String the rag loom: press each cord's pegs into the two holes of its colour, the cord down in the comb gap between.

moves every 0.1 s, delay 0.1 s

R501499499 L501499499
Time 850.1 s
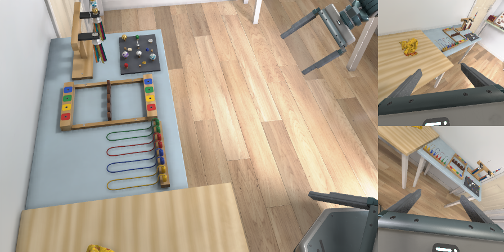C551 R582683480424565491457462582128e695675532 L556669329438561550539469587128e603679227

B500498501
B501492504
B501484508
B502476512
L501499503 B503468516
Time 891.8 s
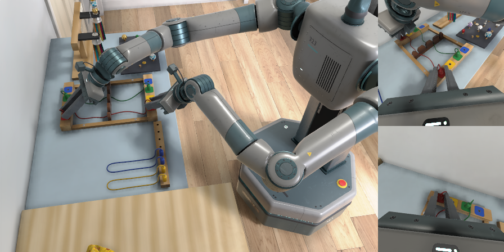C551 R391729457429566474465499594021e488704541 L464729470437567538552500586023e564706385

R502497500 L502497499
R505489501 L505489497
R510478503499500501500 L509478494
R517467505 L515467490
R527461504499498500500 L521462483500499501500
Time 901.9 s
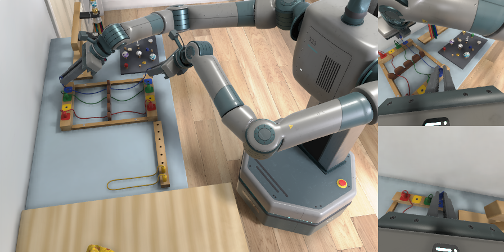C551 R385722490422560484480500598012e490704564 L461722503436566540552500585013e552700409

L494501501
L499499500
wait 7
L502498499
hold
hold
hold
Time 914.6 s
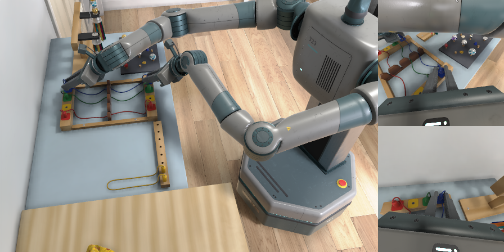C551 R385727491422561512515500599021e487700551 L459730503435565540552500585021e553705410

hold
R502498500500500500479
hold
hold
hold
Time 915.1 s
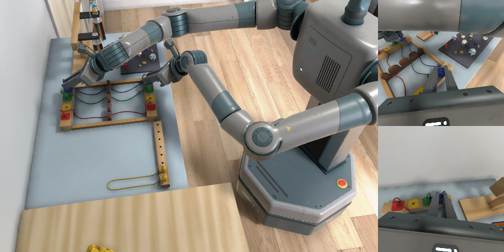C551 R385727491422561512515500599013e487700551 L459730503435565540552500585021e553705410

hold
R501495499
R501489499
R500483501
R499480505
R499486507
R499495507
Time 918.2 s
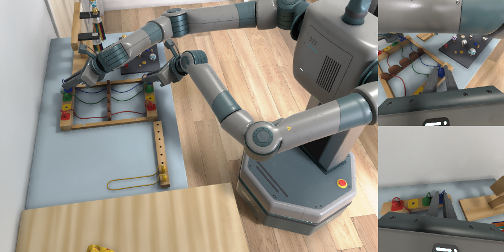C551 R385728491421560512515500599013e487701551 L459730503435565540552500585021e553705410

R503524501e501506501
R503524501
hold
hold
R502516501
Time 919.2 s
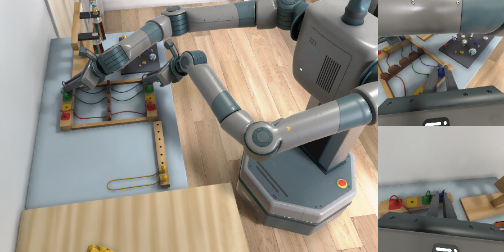C551 R385730491422561512515500599013e487699552 L459730503435565540552500585021e553705410

hold
hold
hold
R502497500
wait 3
R502497500500500500510
R502497500500500500508
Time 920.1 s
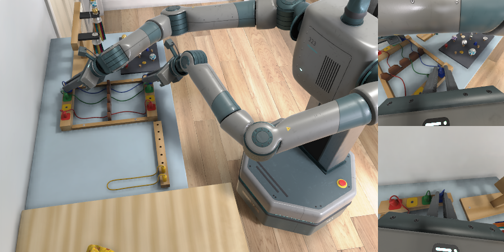C551 R385730491422561512515500599013e487698552 L459730503435565540552500585021e553705410

hold
hold
R503498500 L502497499
R507489499 L506491497
R513478497500500501500 L511480494
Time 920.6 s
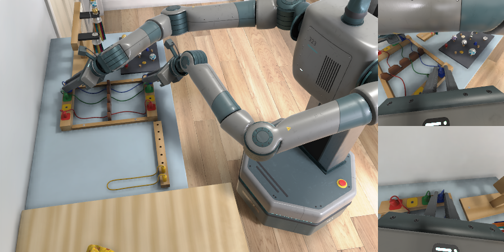C551 R385729491422561512515500599021e487698552 L459730503435565540552500585021e553705410

R520466496500499501500 L518468489
R529462491500496500500 L523462480500499500500
R537464482500490500500 L526465465499497499500
R543472472500484499500 L526473450499496499500
R546481465501479499500 L525481440500495499500
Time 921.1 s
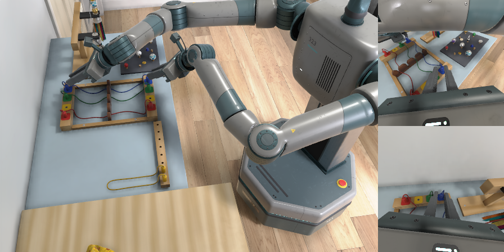C551 R397716486421561505506500600021e487694557 L467717493434565538550500587021e555699399

R547486461501476499500 L524488435500494499500
R547489460500475499500 L524491433500493499500
R547490459500474499500 L524493433500493499500
R548490459500474499500e502499512 L524493433500493499500
R549490459500474499500e501496508 L523493432499493499500
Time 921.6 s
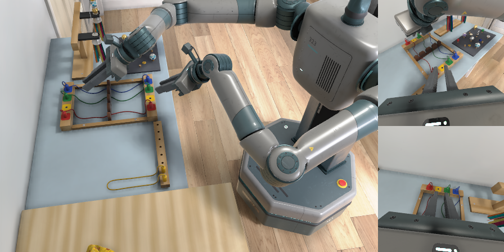C551 R415711470424562479473499596021e488693563 L476713466432566532542500591021e566699379

R550490458500474499500 L523493432499493499500
R551491458500475499500 L523493431499493499500
R553492457500475499500 L522494430500493499500e541496457
R556493455500477499500 L521495428500493499500
R558494454500478499500 L519496427500492500500
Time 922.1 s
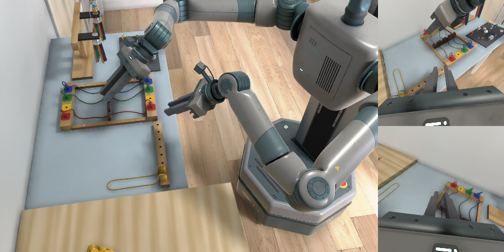C551 R435708453436562455442500581021e488692563 L485711438430567525533500594021e582698361

R560496453500480499500 L517498426500491500500
R561498452500482500500e496500475 L515500427500491500500
R562500452500484500500 L512501427500491500500
R563501452500485500500 L511501429500491500500
R562501453500486500500 L510502429500490500500
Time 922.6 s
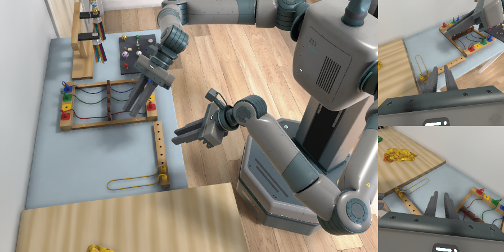C551 R456708435448563442425500566021e486693553 L489711412428567517523500597021e599699348

R562501453500487500500 L510502430499490500500e537498481
R559505454500488500500 L509503431499491500500
R552515453500489499500 L509502436499492500500
R540529457500491499500 L508502446500493500500
R521541463 L506501462
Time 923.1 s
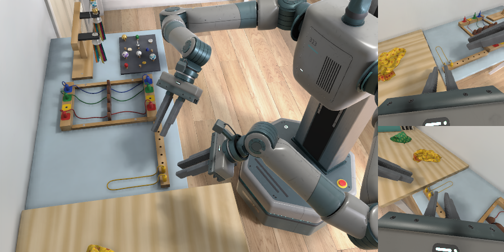C551 R479711416459563434415500552021e486696537 L493712384426567508511500599021e613698341

R505545472499496500500e506528483 L503500477
R496544479 L502499488
R492536483 L501498494
R492528484 L501498497
R493519486 L501499498
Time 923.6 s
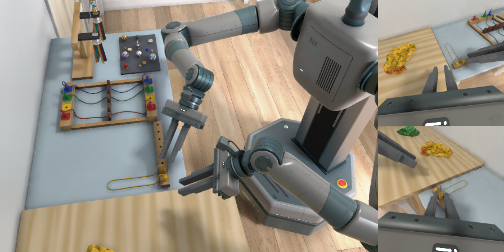C551 R481727405462563432412500548021e489705531 L494712375426567506508500600021e616698340

R495510492 L501499499
hold
hold
hold
hold
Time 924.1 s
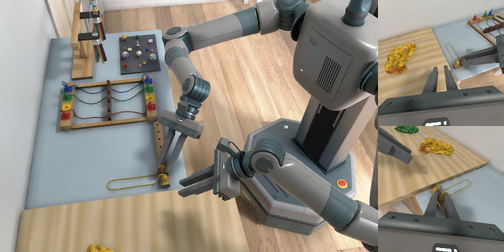C551 R479731402462563432412500548021e489707530 L494712375426567506507500600021e616698340

hold
L500499502
R500500501
hold
L500499502
R500499501
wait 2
R500499501500500500479
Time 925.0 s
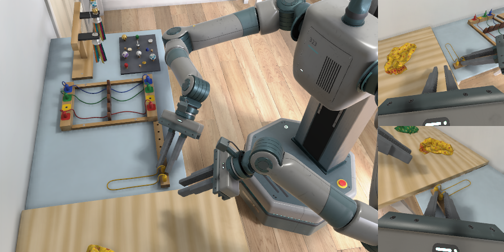C551 R479732402462563432412500548021e489707530 L493712375426567506507500600021e616698340

hold
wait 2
R501496501
R501490501
R501481501
R501471501
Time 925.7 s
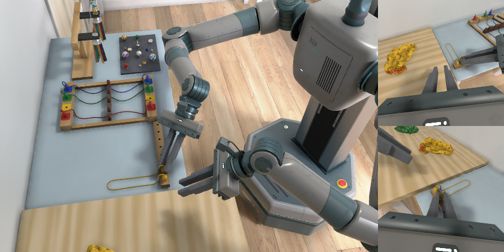C551 R479730402462563432412500548012e489706529 L493712375426567506507500600021e616698340

R498461503500501500500 L500499502
R493450507500502500500e495469497 L500499505
R484447515500505500500e494466504 L499499509
R472450525500508500500 L498499516
R462458534500510500500 L497499525
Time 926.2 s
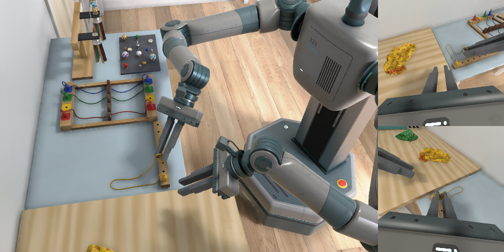C551 R476714405460563433414500551012e487695530 L493713376426567506507500600021e615698340

R455465540500511500500 L494498536
R453471543500512500500 L491502543
R453476543500513500500 L486513543
R457482539500512500500 L483524536
R466487531500510501500 L481533523
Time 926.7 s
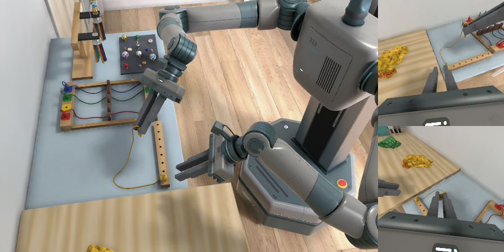C551 R458701421451563440423500564012e486688541 L490714391426567506507500600021e605701345

R474491524500507501500e500494513 L481536512
R481494518500506501500e499495511 L482534505
R484495515 L483530503e491515509
R488497512500504500500 L484524502
R491497509 L486516501
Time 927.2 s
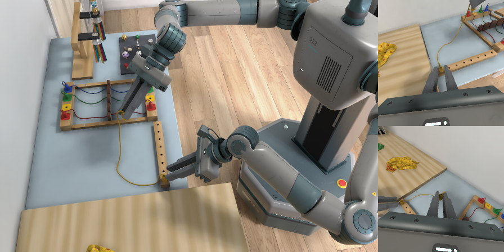C551 R447698430445563445430500571012e486686546 L481729395426567506507500600021e601708349

L492509501
hold
L499500500
hold
hold
hold
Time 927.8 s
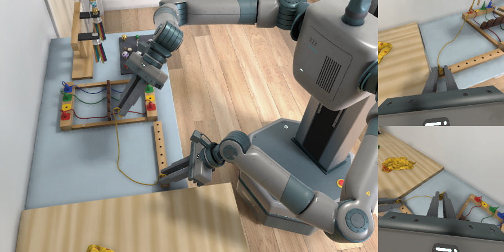C551 R446698431444563446431500572012e486686547 L479732396426567506507500600021e600709350

L501499500500500500479
hold
hold
hold
R500498500 L501496501
R498498500500501500500 L501489501
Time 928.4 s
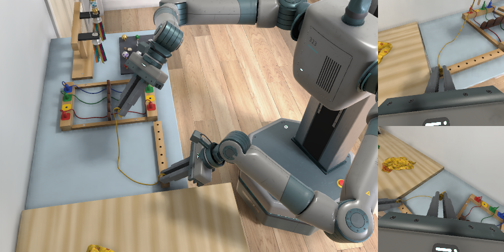C551 R446698431444563446431500572012e486686547 L479732395426567506507500600013e600709350

R496497500501502499500 L501478501
R492495500502503499500 L501464501
R487494502502504498500 L500454506500501500500
R480493508502506498500 L498445518500503500500
R474492517502508498500 L496444533500506500500
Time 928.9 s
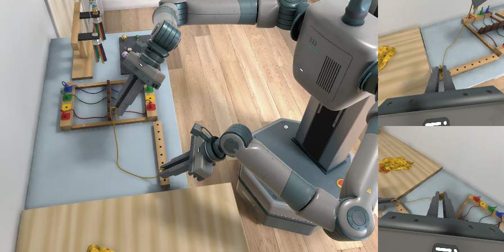C551 R443697431443565449433500574012e485684544 L479721396426567506508500600013e596702350

R468492528501510499500 L494449549500509500500
R465491536500511500500 L493458561500511500500
R464492541500512500500 L492464568500512500500
R463492542500512500500 L492468571500513500500
R463493542500512500500 L492470572500513501500e464480530
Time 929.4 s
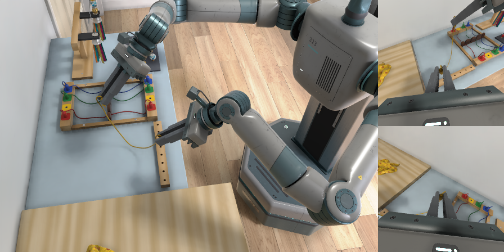C551 R430694443438566458444500583012e486682549 L476703417428567515521500598013e583691359

R462494540500511500500 L492474573500513501500e464480533
R461496537500511501500 L492479574500513501500
R460498533500511501500 L491485575500512500500
R459501528501510501500 L491492574500512500500
R459503524501510500500 L491497572501511500500
